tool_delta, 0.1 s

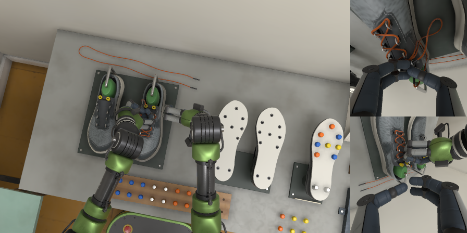R -33 1238 186, -67 66 33, -72 -69 -9, 3, tips 0 -11 130, 12 10 131, -12 9 131. L -120 1338 195, 37 87 32, -68 2 73, 0, tips 0 6 129, 12 -6 132, -12 -2 130. Base. Camera 1452, -1 99 13, 100 1 0

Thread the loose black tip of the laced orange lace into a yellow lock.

R500500500500500500501t500500500i500501500m500500500 L501498503500500500500t500494497i500505497m500502499 B500500500
